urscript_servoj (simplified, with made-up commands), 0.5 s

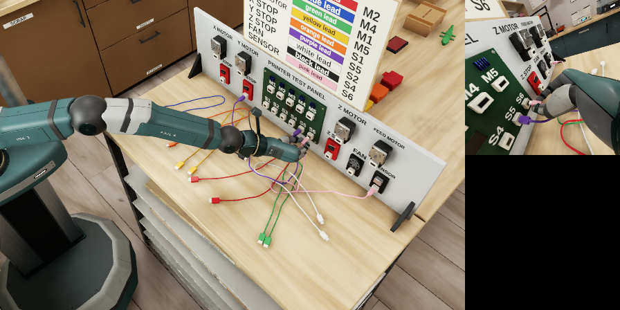R joints -51 73 43 -4 77, 593 714 74, -2 91 -42, 100 -1 -6, 1, tips 16 34 125, 17 56 126, 7 45 63. Torso joints 610. Base. Camera 1023 33 1009, -45 42 -78, 69 73 -1
servoj([-0.8888, 1.2723, 0.7539, -0.0743, 1.3467])
rq_move(252)
set_thumb([0.016, 0.034, 0.125])
set_index([0.017, 0.056, 0.126])
set_middle([0.007, 0.045, 0.063])
set_torso([0.610])
set_base([0.000, 0.000, 0.0000])

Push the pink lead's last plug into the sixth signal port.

servoj([-0.8919, 1.2921, 0.7181, -0.0587, 1.3479])
rq_move(255)
set_thumb([0.017, 0.047, 0.121])
set_index([0.018, 0.044, 0.121])
